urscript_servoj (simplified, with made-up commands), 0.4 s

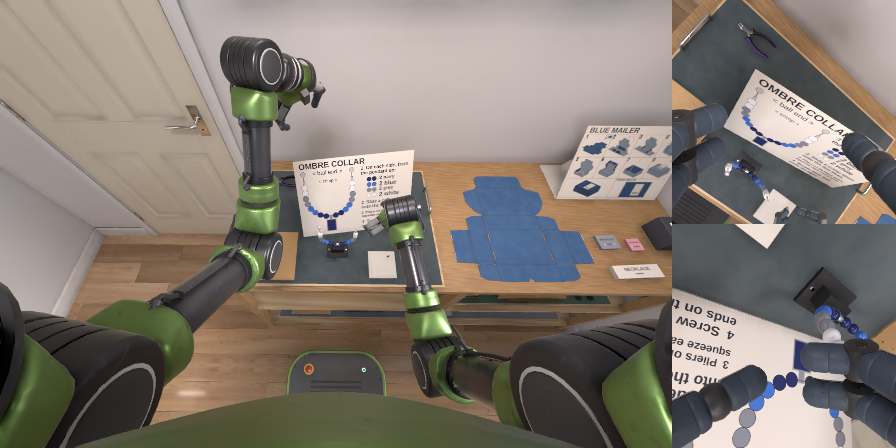R joints -10 2 103 -15 -72 -116, 549 -120 982, 14 38 -91, -70 69 18, 19, tips 0 -18 129, 12 18 131, -12 17 131. L joints -11 37 113 20 -97 141, 666 96 1328, 41 8 -91, 56 -81 18, 72, tips 0 45 145, 12 -43 147, -12 -44 146. Torso joints 780. Base. Camera 101 0 1769, 50 1 -87, 1 -100 0
right: servoj([-0.1681, 0.0294, 1.8010, -0.2613, -1.2620, -2.0205])
right: rq_move(218)
right: set_thumb([0.000, -0.018, 0.129])
right: set_index([0.012, 0.018, 0.131])
right: set_middle([-0.012, 0.017, 0.131])
left: servoj([-0.1843, 0.6386, 1.9749, 0.3430, -1.6964, 2.4557])
left: rq_move(110)
left: set_thumb([0.000, 0.045, 0.145])
left: set_index([0.012, -0.043, 0.147])
left: set_middle([-0.012, -0.044, 0.146])
set_torso([0.780])
set_base([0.000, 0.000, 0.0000])

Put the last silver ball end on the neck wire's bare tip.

right: servoj([-0.1571, -0.0273, 1.6060, -0.3816, -0.9814, -2.4638])
right: rq_move(219)
right: set_middle([-0.012, 0.018, 0.131])
set_base([0.000, 0.000, -0.0002])
